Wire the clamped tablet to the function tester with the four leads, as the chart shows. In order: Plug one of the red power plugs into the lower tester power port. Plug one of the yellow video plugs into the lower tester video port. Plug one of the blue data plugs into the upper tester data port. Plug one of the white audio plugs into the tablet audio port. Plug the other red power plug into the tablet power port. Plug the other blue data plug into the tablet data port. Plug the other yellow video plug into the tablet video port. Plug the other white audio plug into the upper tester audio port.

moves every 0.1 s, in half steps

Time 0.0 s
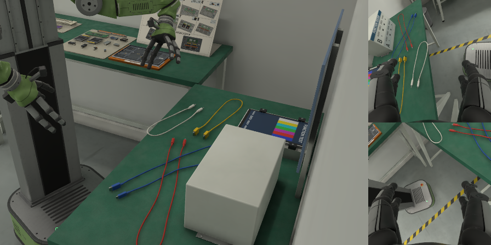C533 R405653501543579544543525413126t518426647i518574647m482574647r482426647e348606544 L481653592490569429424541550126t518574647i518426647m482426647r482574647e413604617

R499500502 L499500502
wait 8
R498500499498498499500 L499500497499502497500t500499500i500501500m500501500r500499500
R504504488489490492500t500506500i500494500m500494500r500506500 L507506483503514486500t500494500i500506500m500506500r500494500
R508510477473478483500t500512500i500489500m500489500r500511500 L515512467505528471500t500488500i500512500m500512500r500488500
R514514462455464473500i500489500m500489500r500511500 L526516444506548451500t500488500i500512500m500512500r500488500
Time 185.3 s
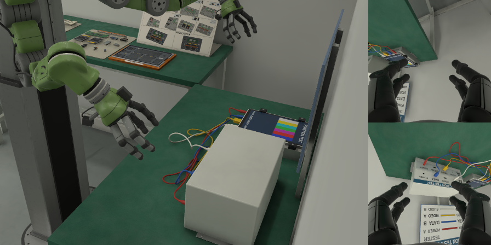C533 R481637444567574498503500600089t519447647i518552647m482552647r482447647e398621503 L564638631546574452572501569089t518553647i518448647m482448647r482552647e473603618

hold
L496496500
hold
hold
hold
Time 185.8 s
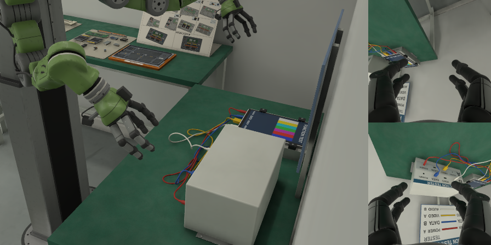C533 R481637444567574498503500600089t519447647i518552647m482552647r482447647e398621503 L564638632546574452572500569089t518553647i518448647m482448647r482552647e473603618

hold
hold
hold
hold
hold
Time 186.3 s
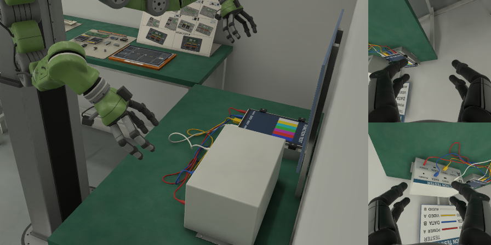C533 R481637444567574498503500600089t519447647i518552647m482552647r482447647e398621503 L564638632546574452572501569089t518553647i518448647m482448647r482552647e473603618

done
